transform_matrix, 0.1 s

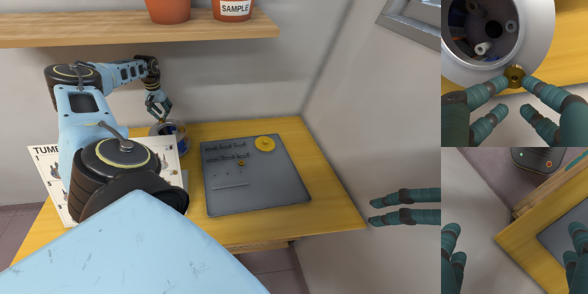R 402 -98 1161, 0 0 -100, -29 96 0, 112, tips 19 -66 131, 19 66 131, -19 66 131, -19 -66 131. L 306 708 955, 0 0 -100, -71 70 0, 13, tips 19 15 131, 19 -14 131, -19 -15 131, -19 14 131. Base. Head 49 50. Camera 103 61 1466, 42 49 -77, 76 -65 0
right matrix: -0.956 -0.294 -0.001 0.402 -0.294 0.956 -0.002 -0.098 0.002 -0.002 -1.000 1.161; gripper: 0.112; thumb: 0.019 -0.066 0.131; index: 0.019 0.066 0.131; middle: -0.019 0.066 0.131; ring: -0.019 -0.066 0.131
left matrix: -0.703 -0.711 -0.002 0.306 -0.711 0.703 -0.002 0.708 0.003 0.000 -1.000 0.955; gripper: 0.013; thumb: 0.019 0.015 0.131; index: 0.019 -0.014 0.131; middle: -0.019 -0.015 0.131; ring: -0.019 0.014 0.131
base: 0.000 0.000 0.000
head: 0.863 0.871

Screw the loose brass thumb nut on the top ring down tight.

right matrix: -0.956 -0.294 -0.001 0.402 -0.294 0.956 -0.001 -0.098 0.001 -0.001 -1.000 1.161
left matrix: -0.185 -0.983 0.000 0.296 -0.983 0.185 0.001 0.713 -0.001 0.000 -1.000 0.955; thumb: 0.019 0.016 0.132; index: 0.019 -0.015 0.131; middle: -0.019 -0.014 0.132; ring: -0.019 0.015 0.131
head: 0.860 0.870
